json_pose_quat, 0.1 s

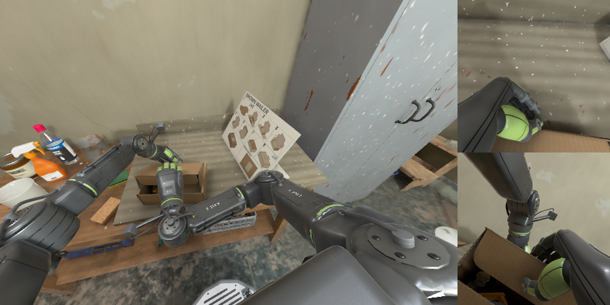R 506 33 216, 77 0 -63, 63 -11 77, 30, tips 15 25 125, 21 70 125, 4 70 125, -13 70 121, -27 72 109. L 640 -22 146, -28 -57 -77, -93 -3 36, 3, tips 15 -39 124, 21 -56 126, 4 -56 125, -12 -57 121, -28 -59 109. Base. Head -24 43. Camera 99 -33 661, 67 -30 -68, -41 -91 0
{"right": {"position": [0.506, 0.033, 0.216], "rotation": [0.286, 0.675, 0.602, 0.318], "gripper": 0.030, "thumb": [0.015, 0.025, 0.125], "index": [0.021, 0.070, 0.125], "middle": [0.004, 0.070, 0.125], "ring": [-0.013, 0.070, 0.121], "little": [-0.027, 0.072, 0.109]}, "left": {"position": [0.640, -0.022, 0.146], "rotation": [0.327, 0.713, -0.614, 0.084], "gripper": 0.003, "thumb": [0.015, -0.039, 0.124], "index": [0.021, -0.056, 0.126], "middle": [0.004, -0.056, 0.125], "ring": [-0.012, -0.057, 0.121], "little": [-0.028, -0.059, 0.109]}, "base": [0.000, 0.000, 0.000], "head": [-0.419, 0.749]}

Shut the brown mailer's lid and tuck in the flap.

{"right": {"position": [0.503, 0.034, 0.197], "rotation": [0.304, 0.669, 0.594, 0.328], "gripper": 0.032, "thumb": [0.014, 0.023, 0.124], "middle": [0.004, 0.071, 0.125], "ring": [-0.013, 0.071, 0.121], "little": [-0.027, 0.073, 0.109]}, "left": {"position": [0.640, -0.022, 0.145], "gripper": 0.006, "thumb": [0.014, -0.036, 0.124], "middle": [0.004, -0.057, 0.125]}}
